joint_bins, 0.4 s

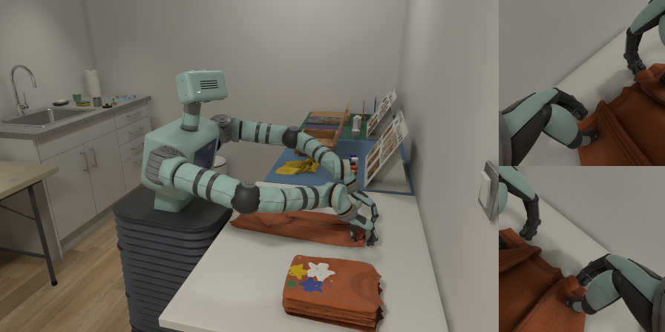R joints 90 33 -74 58 79 -59 70, 719 -64 15, -3 19 -98, 100 2 -3, 30, tips 13 18 105, 18 61 105, 4 61 105. L joints 93 35 -80 60 80 -57 76, 718 68 15, -2 -19 -98, -100 -2 2, 29, tips 13 -19 104, 18 -60 105, 4 -61 105. Torso joints 159. Base. Camera 737 -1189 690, -31 88 -35, 94 33 -3

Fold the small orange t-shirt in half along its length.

128 127 128 126 128 129 127 95 128 128 128 128 128 128 128 128 128 128 126 128 125 128 129 126 95 127 128 128 128 128 128 128 128 128 128 128 128 128
